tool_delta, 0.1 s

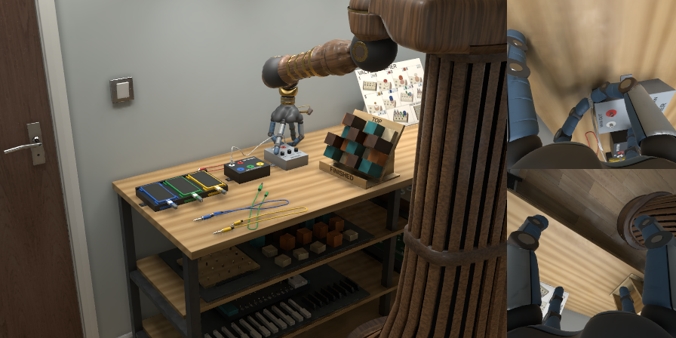R 885 655 2240, 0 100 0, -93 0 -38, 195, tips 0 -110 179, 109 0 179, 0 109 179, -109 0 179. L 125 910 2359, -4 99 -13, 95 0 -31, 6, tips 0 12 162, 137 0 165, 1 -14 163, -137 0 165. Base. Camera 938, 0 39 92, 100 1 0

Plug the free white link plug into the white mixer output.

R500500500t500500500i500500500m500500500r500500500 L498501501500500500494t500499499i500500500m498503498r500500500 B500500500
